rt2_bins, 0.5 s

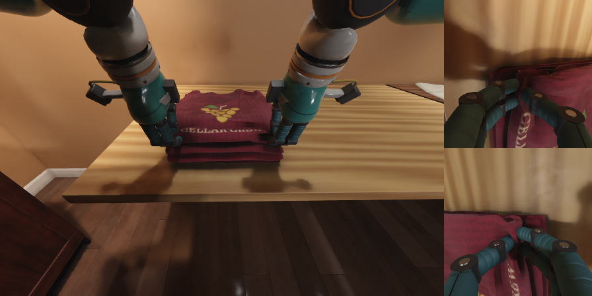R 469 -117 71, 40 -1 -92, -92 1 -40, 1, tips 0 -13 147, 12 6 147, -12 6 148. L 462 107 74, 41 -1 -91, 91 1 41, 0, tips 0 11 146, 12 -6 147, -12 -5 148. Base. Head 0 38. Camera 194 0 249, 79 0 -62, 0 -100 0

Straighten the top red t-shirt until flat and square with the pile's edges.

0 127 128 133 128 128 128 255 128 134 123 128 123 124 128 123 124 127 129 133 128 128 128 255 128 127 127 128 129 127 128 129 128 128 128 128 128 128
